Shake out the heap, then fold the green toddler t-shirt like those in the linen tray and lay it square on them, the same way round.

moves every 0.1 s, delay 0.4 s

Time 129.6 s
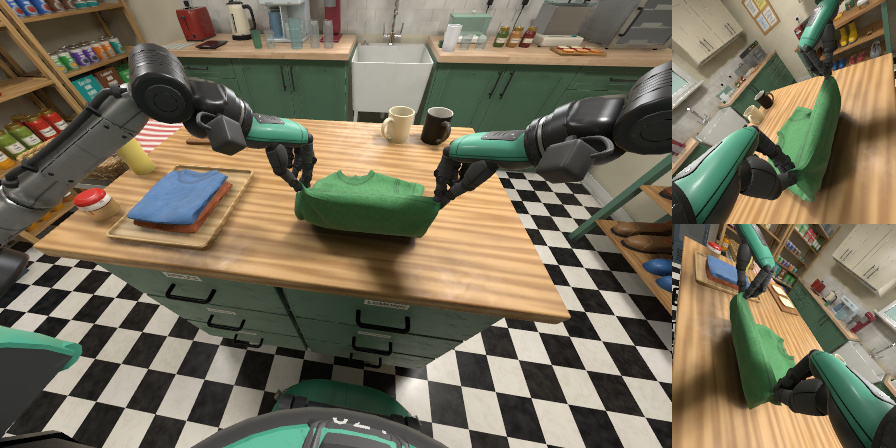C550 R547567320493599509440488579000t517545625i523553627m507549626r487547622l472549609e627533239 L483567328510599508422512439000t518464625i522449626m509449627r487453622l473451609e389555275 E509543

L500500500
hold
hold
hold
hold
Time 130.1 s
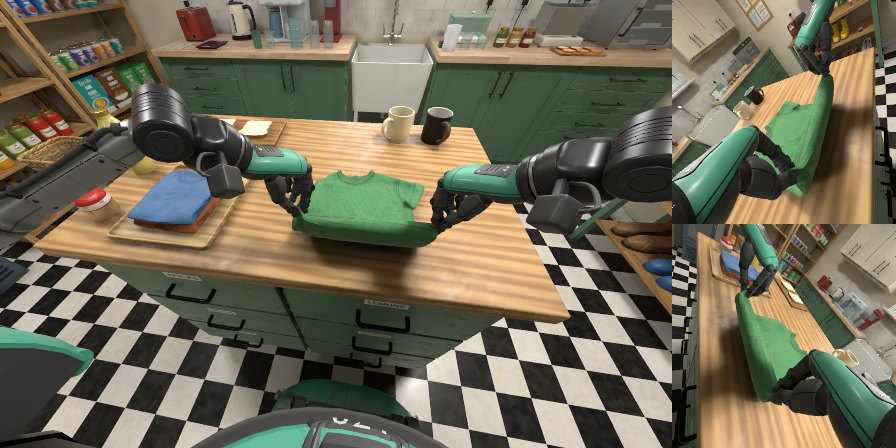C550 R546573314495600507439491579000t517545625i523553627m507549626r487547622l472549609e628534236 L482573322507600505421509439000t518464625i522449626m509449627r487453622l473451609e387555271 E509543

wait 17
R500493502 L500493502
R501486505501500501500 L500486505501500499500e502495505
R501479507 L500480506
R501476507502500501500 L500477507501501498500
R501473506502500501500 L501472507501501498500
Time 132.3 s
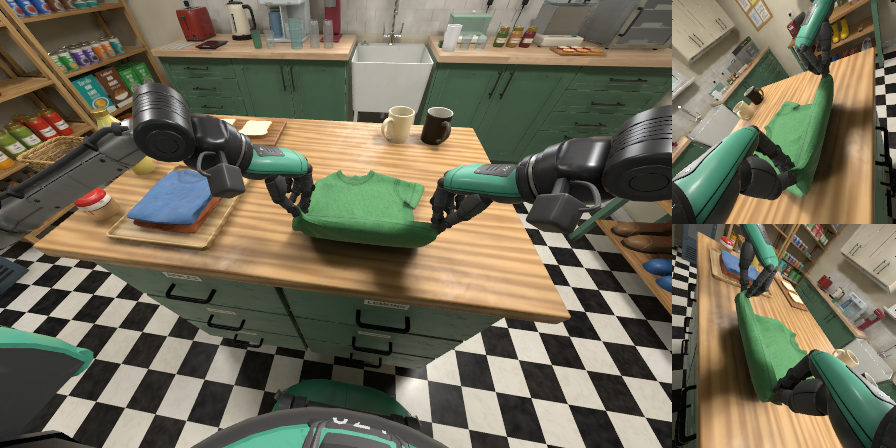C550 R546572314495600507440491579000t517545625i523553627m507549626r487547622l472549609e628534237 L482572323507600505421509439000t518464625i522449626m509449627r487453622l473451609e387555272 E509543

R501470506502500502500e499491503 L500470507502500498500
R501467506502500502500e500489502 L500467505502500498500
R501464505503500502500 L500465504502500498500
R501462502503499502500 L500461502502501497500
R500460500503499502500 L500459500502501497500
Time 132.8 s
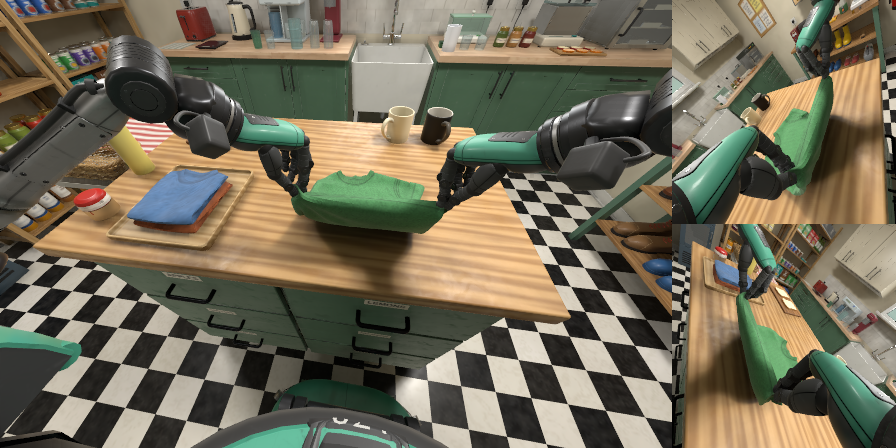C550 R546560317492599510440487579000t517545625i523553627m507549626r487547622l472549609e627531238 L482560326510599508421513440000t518464625i522449626m509449627r487453622l473451609e389552276 E509543

R500456497502498502500 L499455497502502498500
R500452495502497502500 L498452494502503498500
R500451492502497502500 L498451491502503497500
R498452489502497502500 L498452489501503497500
R498454486502497501500e497485502 L498454486501503498500
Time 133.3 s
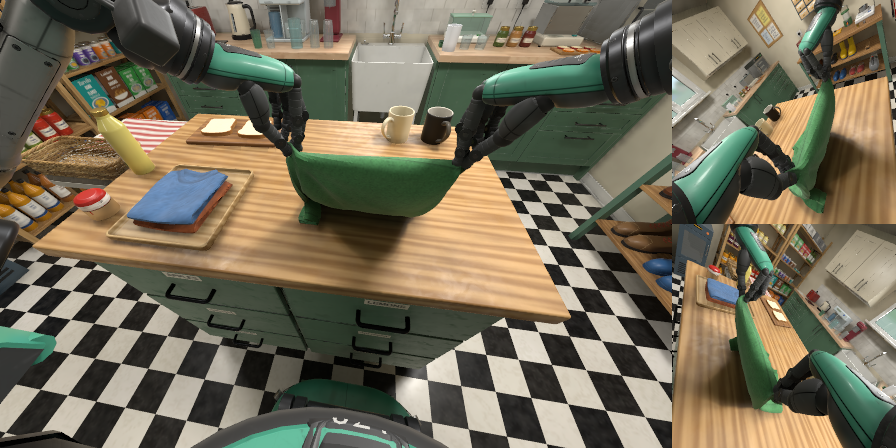C550 R546540318488598515439481577000t517545625i523553627m507549626r487547622l472549609e627526240 L482540327515598511421518442000t518464625i522449626m509449627r487453622l473451609e394548283 E509543

R498458485502497501500 L497458484501503498500
R499465484502497502500 L497465483502503498500
R498472482502497502500 L497471482501503498500
R498477479501496501500 L497477479501505499500
R497481476500494500500 L496481476500506500500
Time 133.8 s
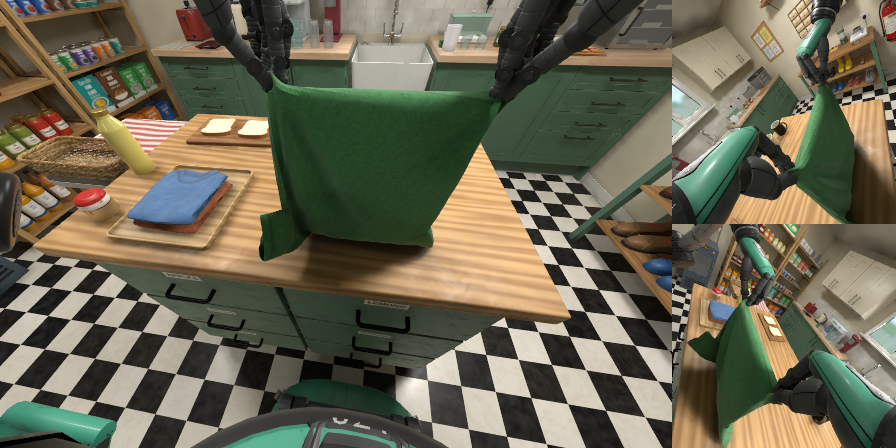C550 R546516312485597518436477573000t517545625i523553627m507549626r487547622l472549609e625520242 L482516321520597513419523446000t518464625i522449626m509449627r487453622l473451609e399539290 E509543

R496484472500494500500 L495485472500506500500
R496487470499495500500 L495487470500505500500
R496490470499495500500 L495490470500505500500
R496492471500495500500 L496492471499504500500
R496495475500496500500 L496495475499504500500
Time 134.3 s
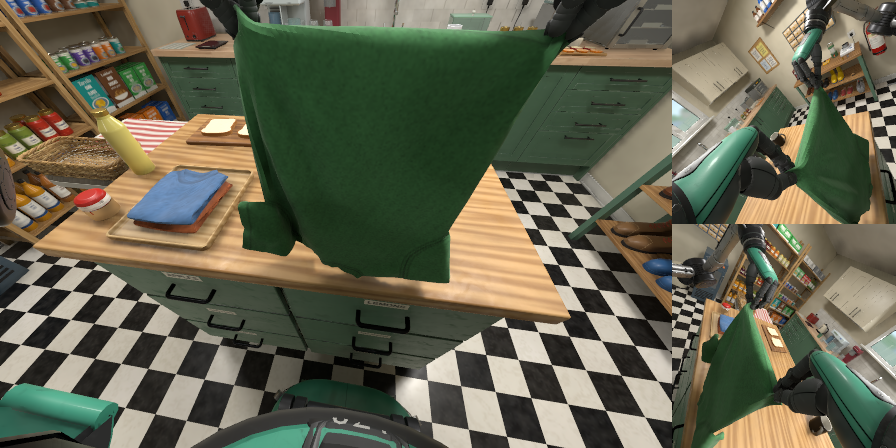C550 R544505301482597518430474567000t517545625i523553627m507549626r487547622l472549609e625518240 L480505309523597512415526454000t518464625i522449626m509449627r487453622l473451609e400533291 E509543

R497496480499497500500 L497496480
R499498488 L498498488500502500500
hold
hold
hold
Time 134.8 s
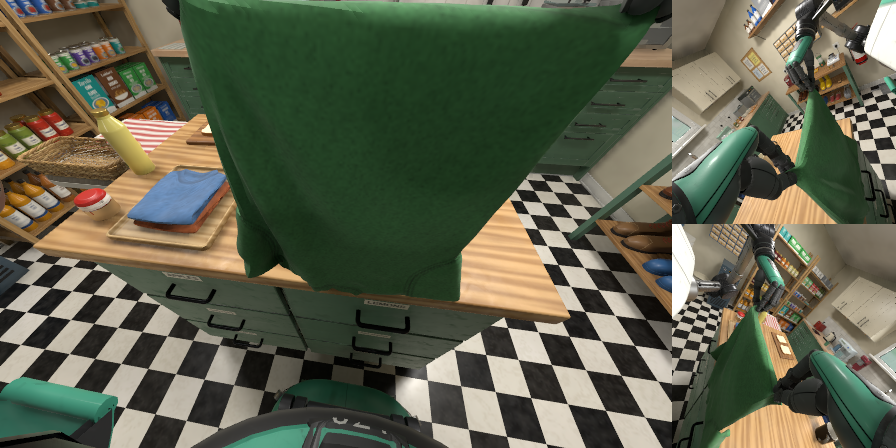C550 R542501287480597517426474562000t517545625i523553627m507549626r487547622l472549609e626517237 L478501296524597511412526459000t518464625i522449626m509449627r487453622l473451609e399531291 E509543

hold
hold
hold
hold
hold
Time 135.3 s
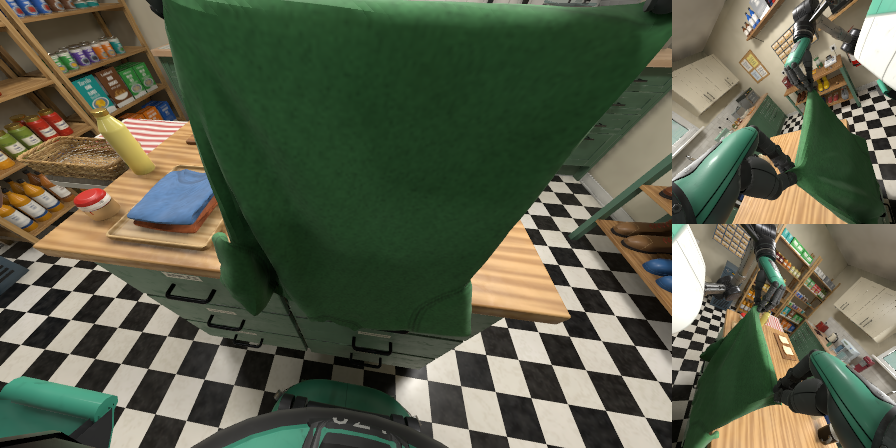C550 R542501286480597516425475562000t517545625i523553627m507549626r487547622l472549609e626517236 L478501295524597510412526460000t518464625i522449626m509449627r487453622l473451609e399531290 E509543

hold
hold
hold
hold
hold
